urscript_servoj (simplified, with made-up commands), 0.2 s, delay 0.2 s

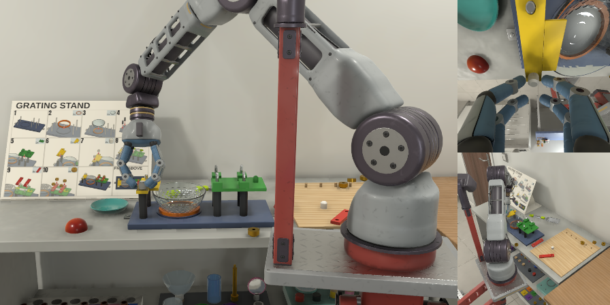R joints -61 43 86 18 67 130, 486 539 953, -38 -8 -92, 20 -98 0, 25, tips 19 -20 146, 18 21 147, -18 17 146, -18 -17 146. Torso joints 428. Base. Camera -589 170 1281, 96 14 -22, 15 -99 0
servoj([-1.0687, 0.7531, 1.4951, 0.3217, 1.1759, 2.2735])
rq_move(205)
set_thumb([0.019, -0.020, 0.146])
set_index([0.018, 0.021, 0.147])
set_middle([-0.018, 0.017, 0.146])
set_ring([-0.018, -0.017, 0.146])
set_torso([0.428])
set_base([0.000, 0.000, 0.0000])

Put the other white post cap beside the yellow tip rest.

servoj([-1.0441, 0.6704, 1.5238, 0.2508, 1.2525, 2.1547])
rq_move(199)
set_thumb([0.018, -0.022, 0.147])
set_index([0.018, 0.022, 0.147])
set_middle([-0.018, 0.022, 0.147])
set_ring([-0.018, -0.022, 0.147])
set_base([0.000, 0.000, -0.0001])
